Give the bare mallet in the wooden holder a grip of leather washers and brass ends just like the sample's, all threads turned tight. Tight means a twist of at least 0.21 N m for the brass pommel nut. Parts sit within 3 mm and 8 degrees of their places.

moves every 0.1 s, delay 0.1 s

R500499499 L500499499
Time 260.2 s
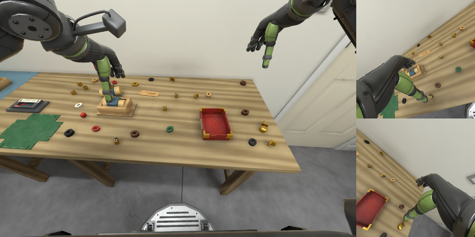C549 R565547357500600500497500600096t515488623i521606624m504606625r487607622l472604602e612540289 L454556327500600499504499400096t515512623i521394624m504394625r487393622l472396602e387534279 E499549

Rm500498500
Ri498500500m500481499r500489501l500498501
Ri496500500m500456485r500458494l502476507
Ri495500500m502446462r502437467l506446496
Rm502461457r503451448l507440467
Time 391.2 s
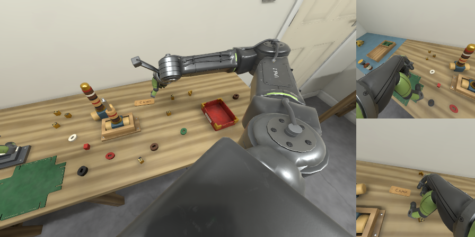C553 R474602365461592500501500600027t516518607i516576608m506544575r490540566l479539560e567553343 L391576284515592536592500461029t516484607i516422607m506457574r490460566l479461560e379549187 E459553

R547505518500517500500
R548505515501517500500
R550505512501517499500
R551505507500517500500
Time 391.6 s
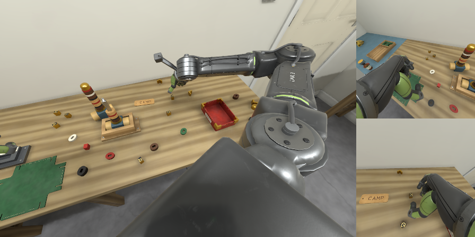C553 R495604374462592511527500596027t516518607i516576608m506544575r490540566l479539560e580553336 L391576284515592536592500461029t516484607i516422607m506457574r490460566l479461560e379549187 E459553

R551506503500517500500
R551506499500517500500
R551507496500516499500
R551507493500517499500
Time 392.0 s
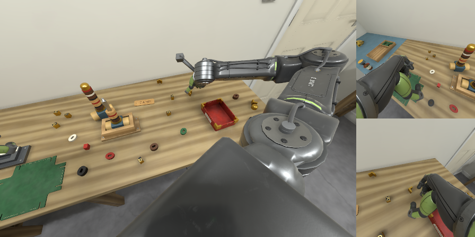C553 R517607376466592520551500586027t516518607i516576608m506544575r490540566l479539560e592551327 L391576284515592536592500461029t516484607i516422607m506457574r490460566l479461560e379549187 E459553

R550507489500517500500
R550507486500517500500
R549507484500517499500e520494473
R548508482500517499500e519496472
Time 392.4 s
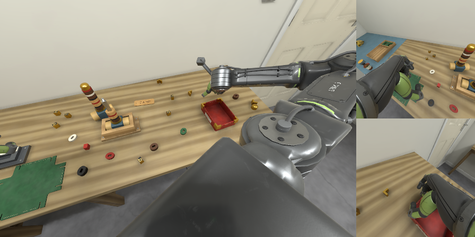C553 R540611372472592528571500570027t516518607i516576608m506544575r490540566l479539560e603548316 L391576284515592536592500461029t516484607i516422607m506457574r490460566l479461560e379549187 E459553

R547508481500517500500
R547508480500516500500
R546510478499516500500
R545510476500517500500
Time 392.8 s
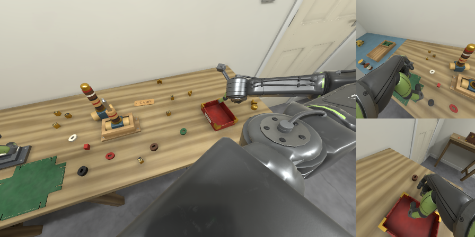C553 R561616364480592534587500550027t516518607i516576608m506544575r490540566l479539560e610545303 L391577284515592536592500461029t516484607i516422607m506457574r490460566l479461560e378549187 E459553

R544510476500517499500e509493474
R542511477500516499500e507495476
R538513478500515500500e506495478
R532514480500512500500e504498482
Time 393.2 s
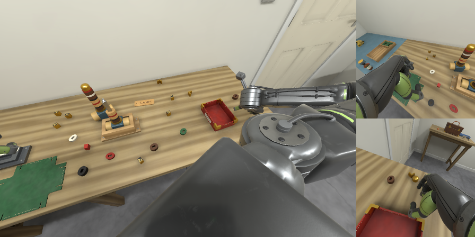C553 R581621354489592538596500527027t516518607i516576608m506544575r490540566l479539560e614542291 L391577284515592536592500461029t516484607i516422607m506457574r490460566l479461560e378549187 E459553

R526513484499509499500
R518511489499506499500
R512509492500503500500
R507507495500502500500
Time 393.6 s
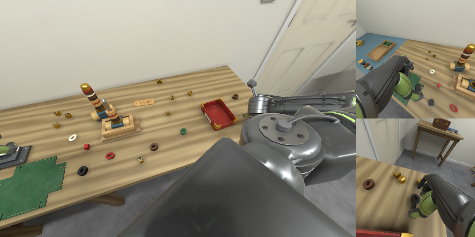C553 R592627348494592539599500515027t516518607i516576608m506544575r490540566l479539560e616541286 L391577284515592536592500461029t516484607i516422607m506457574r490460566l479461560e378549187 E459553

R504504497
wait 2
R500499500
hold
R499500499
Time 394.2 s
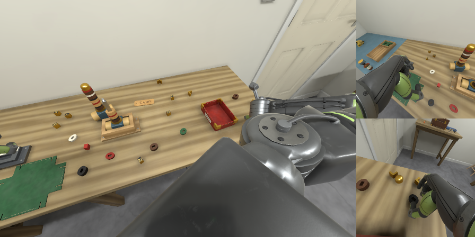C553 R594629347495592539599500514027t516518607i516576608m506544575r490540566l479539560e616541285 L391577284515592536592500461029t516484607i516422607m506457574r490460566l479461560e378549187 E459553

R498503499
R498506500
R498509501
R498510500
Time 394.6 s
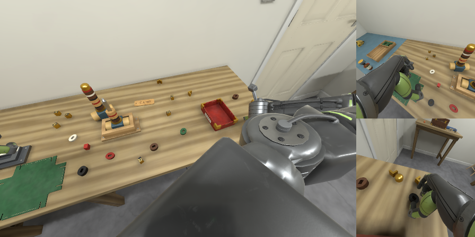C553 R593631347495592539599500514027t516518607i516576608m506544575r490540566l479539560e616541286 L391577284515592536592500461029t516484607i516422607m506457574r490460566l479461560e378549188 E459553

R498511500
R499510500
R499507500
R500503499
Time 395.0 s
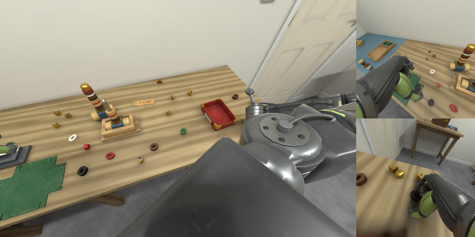C553 R593636347494592539599500514027t516518607i516576608m506544575r490540566l479539560e615543290 L391577284515592536592500461029t516484607i516422607m506457574r490460566l479461560e378549187 E459553

R500501499
hold
Rt499500500
Ri500501500
Rt500505500i501495500
hold
